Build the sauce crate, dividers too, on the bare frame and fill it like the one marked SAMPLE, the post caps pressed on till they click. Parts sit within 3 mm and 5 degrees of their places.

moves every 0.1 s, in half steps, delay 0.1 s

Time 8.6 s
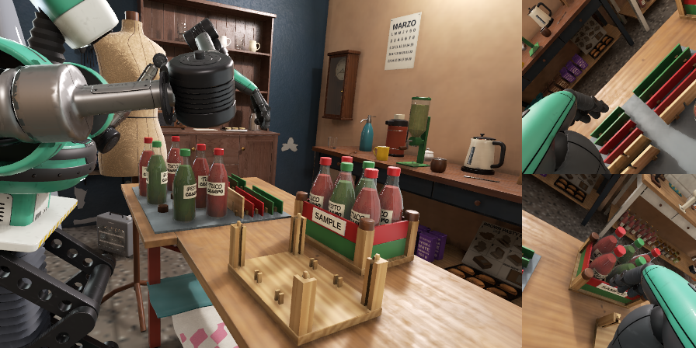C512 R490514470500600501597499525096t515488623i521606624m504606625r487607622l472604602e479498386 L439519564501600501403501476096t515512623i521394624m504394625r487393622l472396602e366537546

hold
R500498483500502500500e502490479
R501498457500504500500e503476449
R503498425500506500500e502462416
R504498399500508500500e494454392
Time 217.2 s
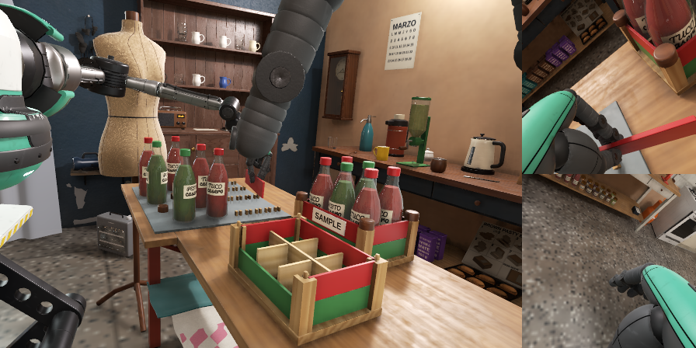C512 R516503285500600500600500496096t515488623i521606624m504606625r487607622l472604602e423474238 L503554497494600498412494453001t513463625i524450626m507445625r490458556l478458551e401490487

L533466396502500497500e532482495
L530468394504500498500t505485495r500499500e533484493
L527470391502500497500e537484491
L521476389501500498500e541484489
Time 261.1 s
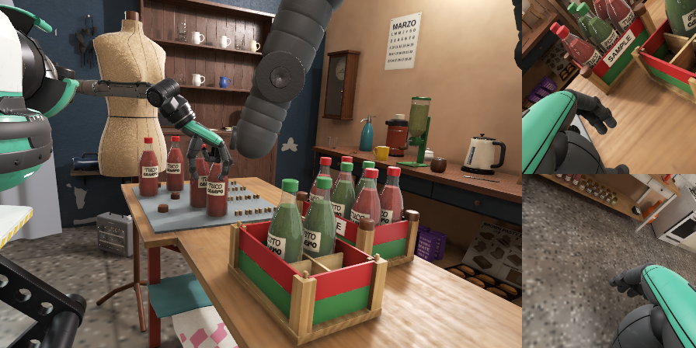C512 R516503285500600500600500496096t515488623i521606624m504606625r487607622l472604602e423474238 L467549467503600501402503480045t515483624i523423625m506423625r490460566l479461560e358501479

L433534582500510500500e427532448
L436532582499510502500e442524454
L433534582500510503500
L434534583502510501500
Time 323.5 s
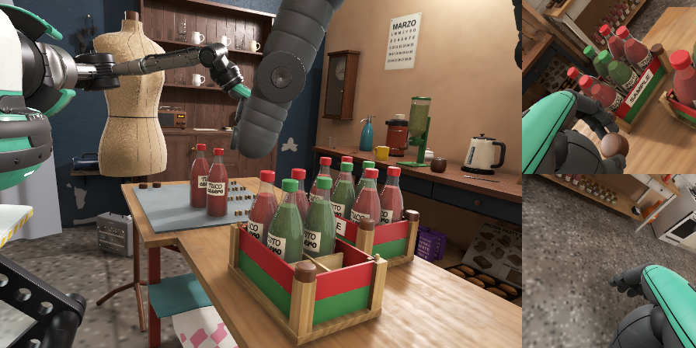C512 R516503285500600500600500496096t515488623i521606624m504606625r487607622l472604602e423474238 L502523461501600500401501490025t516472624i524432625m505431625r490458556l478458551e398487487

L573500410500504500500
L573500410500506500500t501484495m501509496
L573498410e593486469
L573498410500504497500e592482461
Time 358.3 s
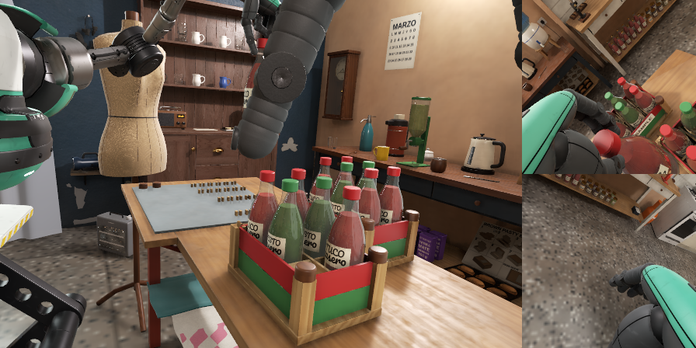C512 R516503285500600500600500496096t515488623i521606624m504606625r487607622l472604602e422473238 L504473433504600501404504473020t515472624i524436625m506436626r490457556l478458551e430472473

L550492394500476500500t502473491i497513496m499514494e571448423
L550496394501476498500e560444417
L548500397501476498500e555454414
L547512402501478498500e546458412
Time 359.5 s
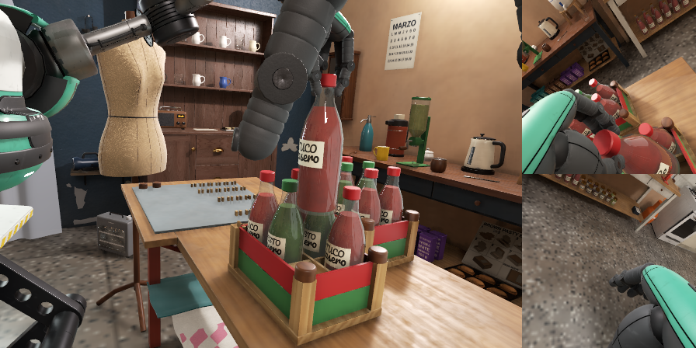C512 R516503285500600500600500496096t515488623i521606624m504606625r487607622l472604602e422473238 L526497388504600502420504441020t515471624i524436626m505436626r490457556l478458551e454464440

L497564500
L497548500
L498530499
L498516499
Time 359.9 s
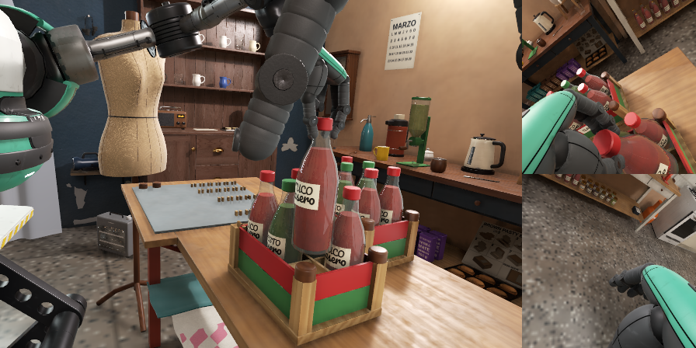C512 R516503285500600500600500496096t515488623i521606624m504606625r487607622l472604602e422474238 L526511388504600502420504441020t515471624i524436626m505436626r490457556l478458551e455469442

L498504499
hold
hold
hold
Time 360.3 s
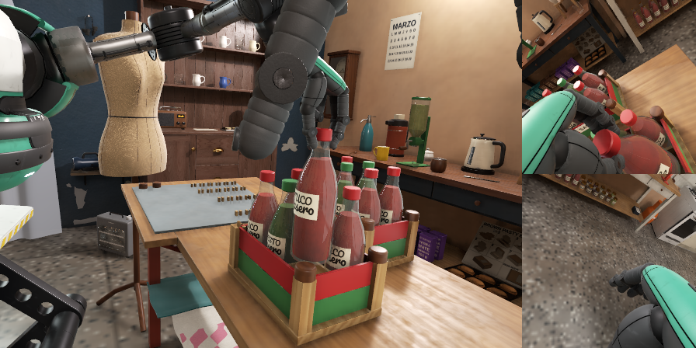C512 R516503285500600500600500496096t515488623i521606624m504606625r487607622l472604602e422474238 L526513388503600502420504441020t515471624i524436626m505436626r490457556l478458551e455470442

hold
L497494500
L497492500
hold
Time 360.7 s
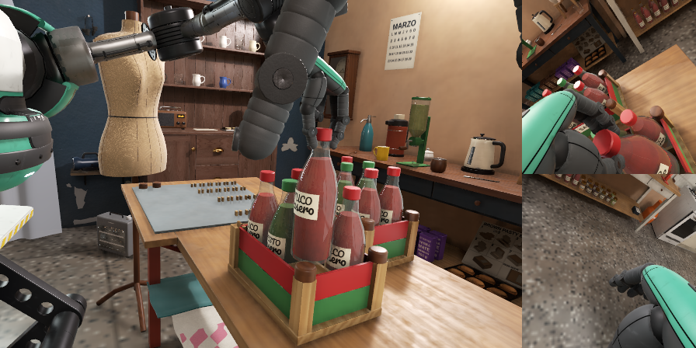C512 R516503285500600500600500496096t515488623i521606624m504606625r487607622l472604602e423474238 L526513388504600502420504441020t515471624i524436626m505436626r490457556l478458551e455470442

Lt501476492
hold
hold
L497498500
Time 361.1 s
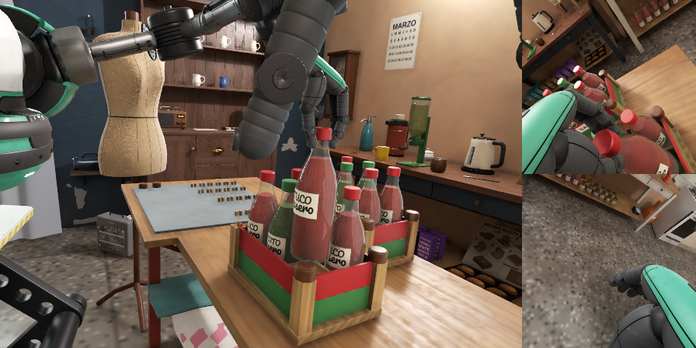C512 R516503285500600500600500496096t515488623i521606624m504606625r487607622l472604602e423474238 L526512388504600502420504441020t514471624i524436626m505436626r490457556l478458551e455470442

L497504500
L500506500
L500504500
L500506500
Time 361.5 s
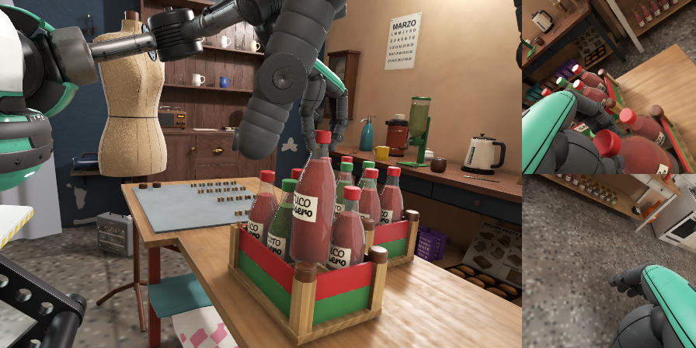C512 R516503285500600500600500496096t515488623i521606624m504606625r487607622l472604602e423474238 L526514388504600502420504441020t514471624i523436626m505436626r490457556l478458551e455470442

L497510500
L497512500
L499514502
L500516500
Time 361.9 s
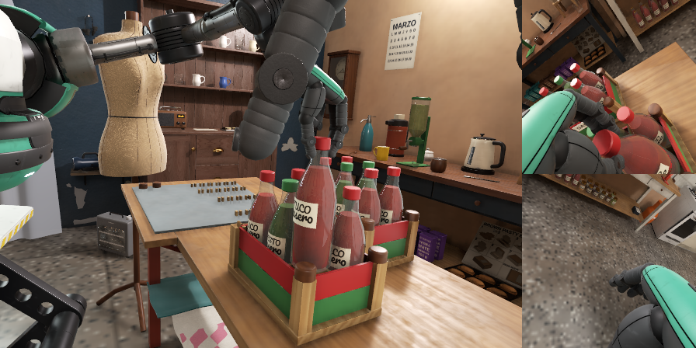C512 R516503285500600500600500496096t515488623i521606624m504606625r487607622l472604602e423474238 L526517388503600502420504441020t514471624i524436626m505436626r490457556l478458551e456472443

L498518499t501477492
L498518499e501504498
L497516500e500500500
L497506500
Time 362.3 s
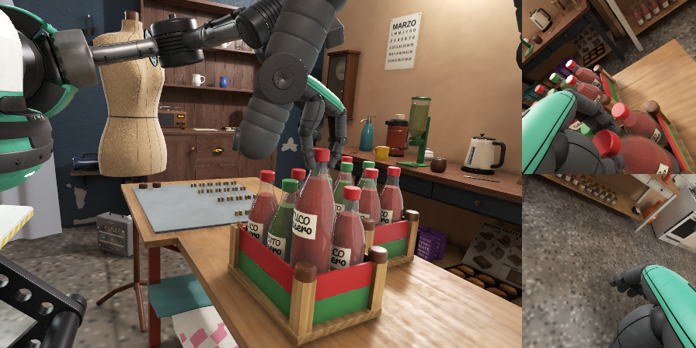C512 R516503285500600500600500496096t515488623i521606624m504606625r487607622l472604602e423474238 L527523388504600502420504441020t514471624i523436626m505436626r490457556l478458551e456473443

Lt501476491m500513494
hold
hold
L498510499t502475491i498513496m500514494
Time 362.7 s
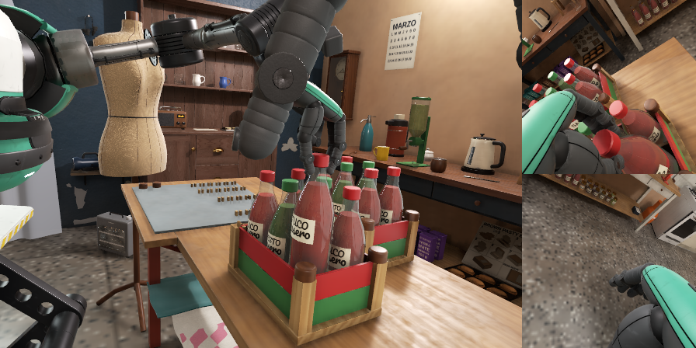C512 R516503285500600500600500496096t515488623i521606624m504606625r487607622l472604602e423474238 L526523388504600502420504441020t514471624i523436626m505436626r490457556l478458551e456473443

L498528499
L498542499
L500542500
L500540500
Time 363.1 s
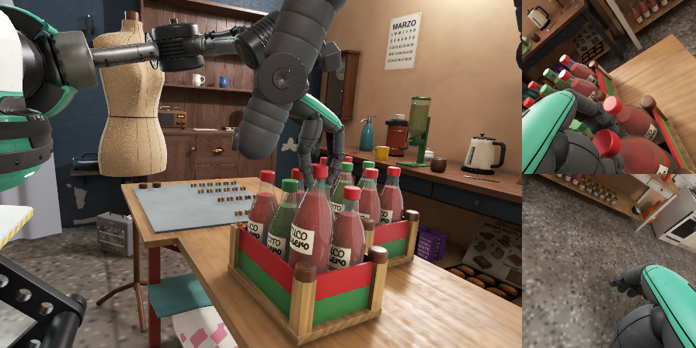C512 R516503285500600500600500496096t515488623i521606624m504606625r487607622l472604602e423474238 L527530388503600502420504441020t514471624i524436626m505436626r490457556l478458551e457477443

L498532499
L498522499
L498514499
L497510500
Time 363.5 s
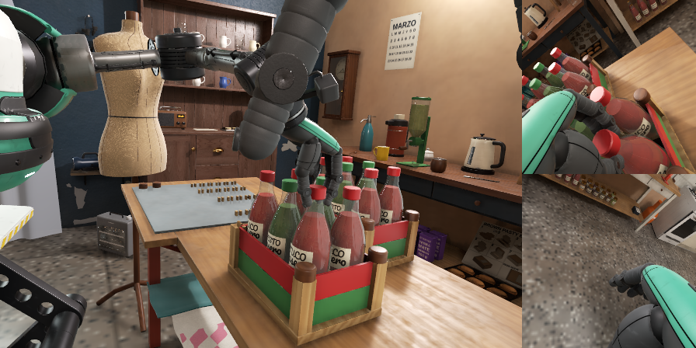C512 R516503285500600500600500496096t515488623i521606624m504606625r487607622l472604602e423474238 L527537388504600502420504441020t514471624i524436626m505436626r490457556l478458551e458481443

L497512500t501481494i499510497m500510496
Lt500494499i500503499m500504499
L498506499t500501500i500499500m500499500
Lt500501500i499498500m500499500
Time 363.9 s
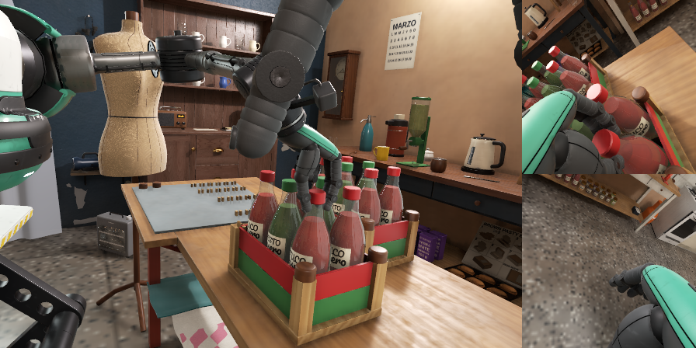C512 R515503285500600500600500496096t515488623i521606624m504606625r487607622l472604602e423474238 L527538388504600502420505440022t514472624i524435626m505435626r490457556l478458551e458481443

Lt500502500i499498500m500498500
Lt500502500i500498500m500498500
Lt500505500i500495500m500494500r500501501l500501501
Lt501508500i500492500m501491499r500503503
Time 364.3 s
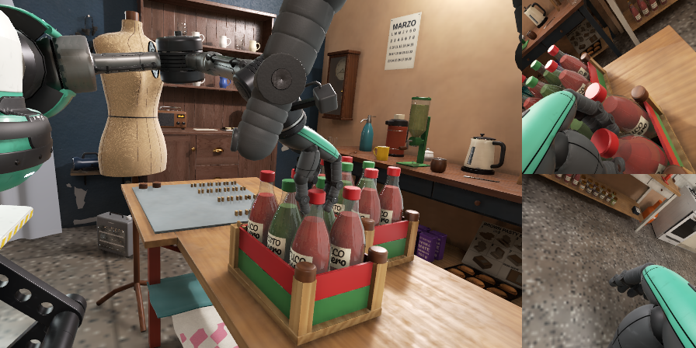C512 R516503285500600500600500496096t515488623i521606624m504606625r487607622l472604602e423474238 L527539388504600502420504441028t513475624i524432626m505432626r490458556l478458551e458482443

Lt501506500m501493499r500502506l501502505
Lt501503500r500501504l501501503
Li500499500m501500500r500500503l501501506
Lr500499504
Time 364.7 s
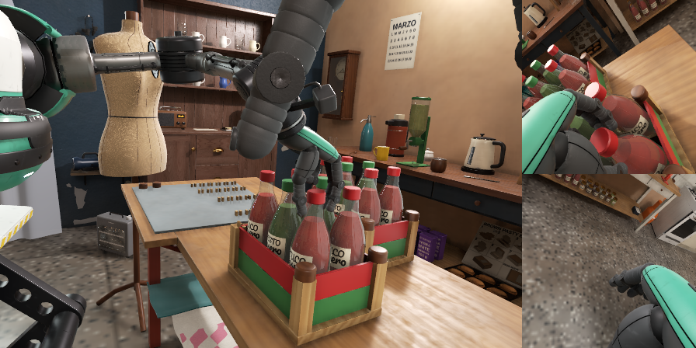C512 R516503285500600500600500496096t515488623i521606624m504606625r487607622l472604602e423474238 L527539388504600502420504441041t514481624i523425626m506425625r490460561l479460555e458482443

Ll500501504
Lr500499503l500500502
Lr500500502l500500501
hold
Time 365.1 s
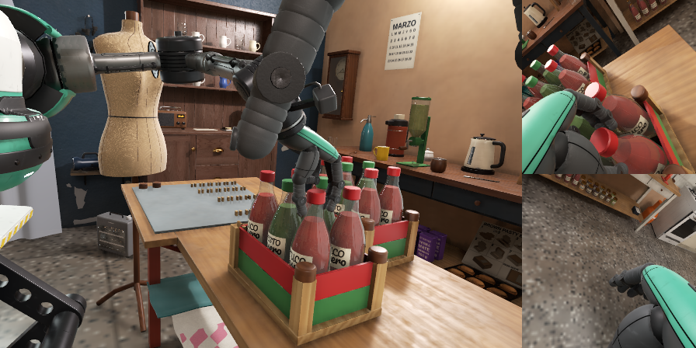C512 R516503285500600500600500496096t515488623i521606624m504606625r487607622l472604602e423474238 L527539388504600502420504441040t515481624i523425626m507426625r490460566l479461559e458482443

Lr500501501
hold
hold
L500500500
L502502501e500492497
Le500492497
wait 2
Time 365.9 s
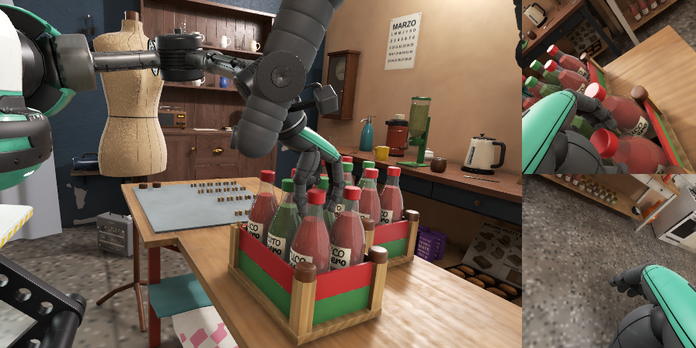C512 R516503285500600500600500496096t515488623i521606624m504606625r487607622l472604602e422474238 L527540388504600502420504441040t515481624i523425626m507426625r490460566l479461559e458481443

hold
L500474500
L500448500
L500424500
L499418502
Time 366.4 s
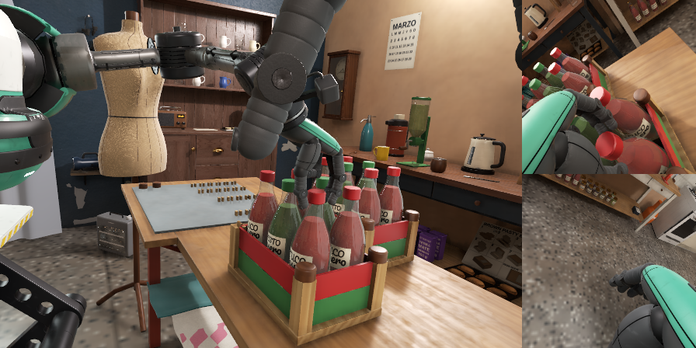C512 R516503285500600500600500496096t515488623i521606624m504606625r487607622l472604602e422474238 L527533388504600502420504441040t515481624i523425626m507426625r490460566l479461559e457477443

L499426502
L500446500e494474495
L500470500
hold
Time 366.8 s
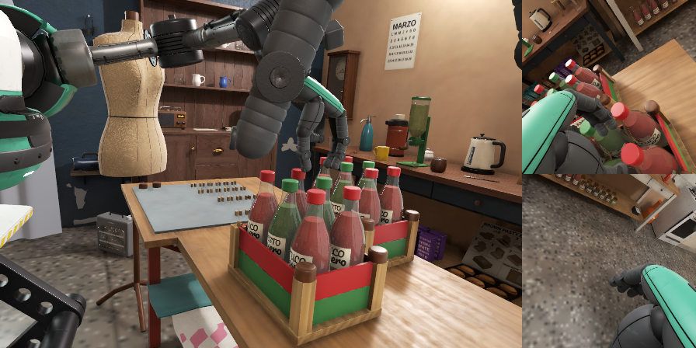C512 R516503285500600500600500496096t515488623i521606624m504606625r487607622l472604602e423474238 L527519388504600502420504441040t515481624i523425626m507426625r490460566l479461559e456472442

hold
hold
B500502504
B500508517
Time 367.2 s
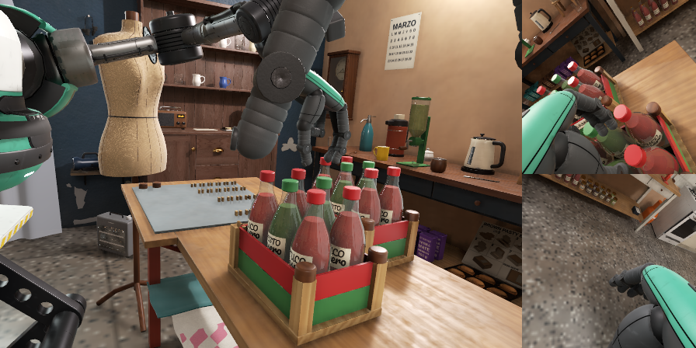C512 R516503286500600500600500497096t515488623i521606624m504606625r487607622l472604602e423474238 L526519389504600502420504440040t515481624i523425626m507426625r490460566l479461559e455472443

B499516535
B499523552
B499527562
B499529565
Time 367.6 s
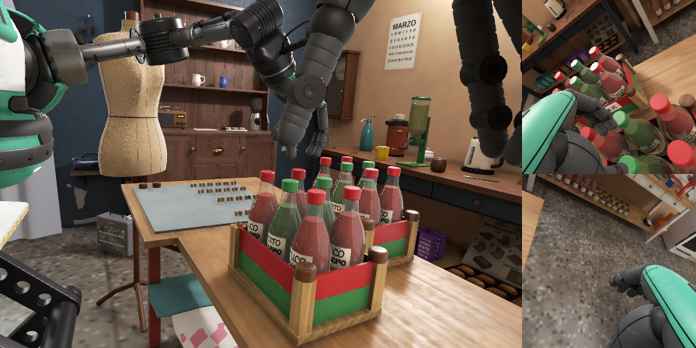C512 R522503314500600500599500512096t515488623i521606624m504606625r487607622l472604602e435474250 L517519418503600503430504429040t515481624i523425626m507426625r490460566l479461559e441472457

B498528561
B498523551
B499515535
B500507517
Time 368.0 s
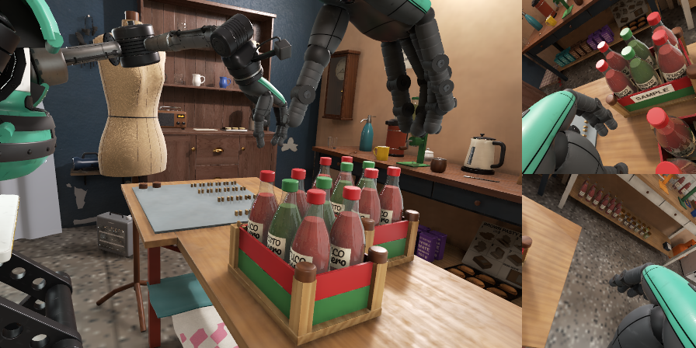C512 R523503338500600500597500524096t515488623i521606624m504606625r487607622l472604602e447474266 L504519440503600502440504420040t515481624i523425626m507426625r490460566l479461559e422472471

hold
L505500494
hold
hold
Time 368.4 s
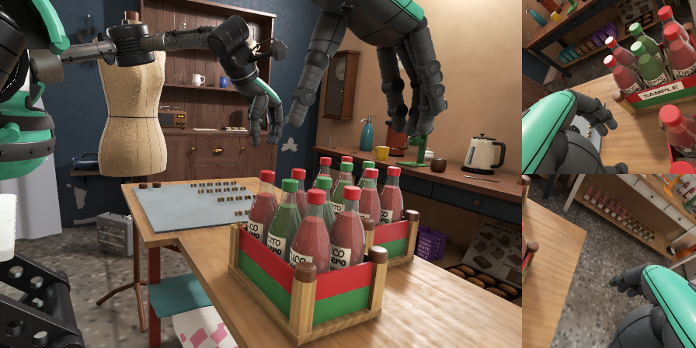C512 R524503338500600500597500524096t515488623i521606624m504606625r487607622l472604602e448474266 L505519439503600503440504420040t515481624i523425626m507426625r490460566l479461559e421472472

hold
L482506520500498500500t500503500i500497500m500497500
L466514541500494500500
L447524567500492500500
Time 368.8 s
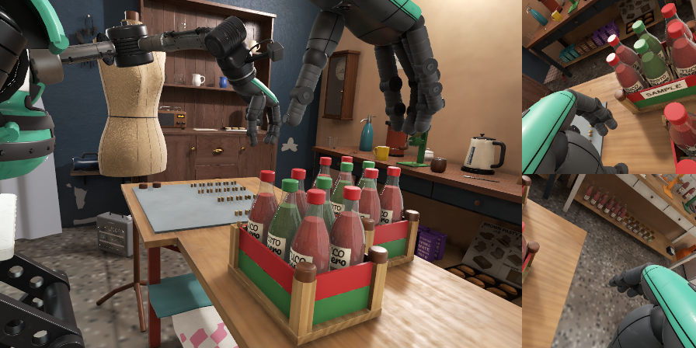C512 R524503338500600500597500524096t515488623i521606624m504606625r487607622l472604602e448474267 L501520444503600503441504419044t514483624i523423626m507424625r490460566l479461559e418473475

L435528581498490501500e433510562
L428532588498488501500e425510560
L426530589500488500500e419510555
L428532588501488502500
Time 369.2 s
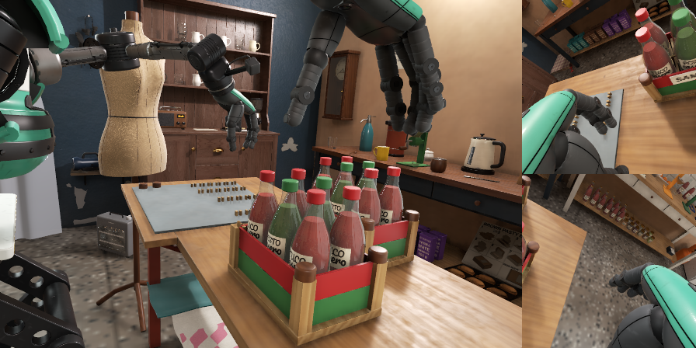C512 R523503338500600500597500524096t515488623i521606624m504606625r487607622l472604602e448474266 L486527464503600503449504414046t514484624i523423626m507423625r490460566l479461559e403475488

L429528587500488503500
L429530587498488501500
L428530588498490501500
L428530588501490502500e411518524
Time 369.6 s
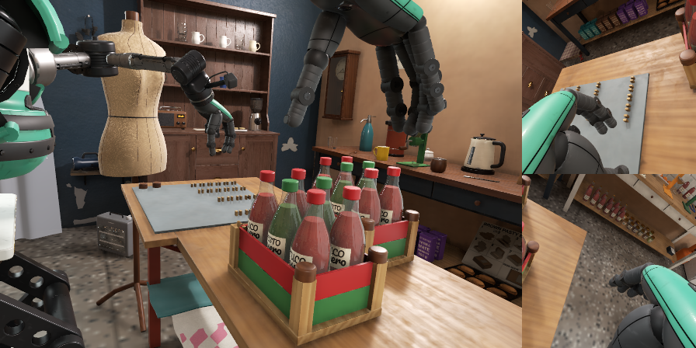C512 R524503338500600500597500524096t515488623i521606624m504606625r487607622l472604602e448474266 L473533479503600502455503411046t514484624i523422626m507423625r490460566l479461559e385480496

L428532588501488502500e411514516
L429530587500488500500
L429528587500488500500
L428530588498488501500
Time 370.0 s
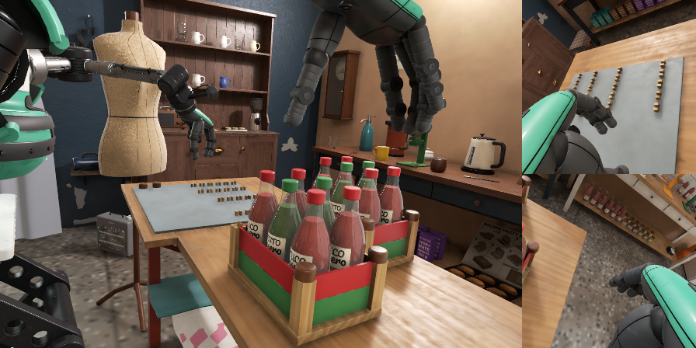C512 R524503338500600500597500524096t515488623i521606624m504606625r487607622l472604602e448474266 L457540500502600502463503407046t514484624i523422626m507423625r490460566l479461559e366484499

L428530588498488501500
L428530588500488500500
L428530588500488500500
L428530588501488502500
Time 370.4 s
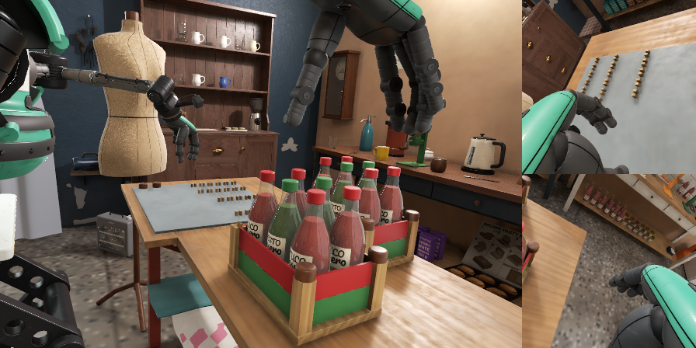C512 R524503338500600500597500524096t515488623i521606624m504606625r487607622l472604602e448474266 L444546516502600501470502405046t514484624i523422626m507423625r490460566l479461559e350490497

L428530588501488502500
L428530588500488500500
L428530588500488500500
L428530588500488500500
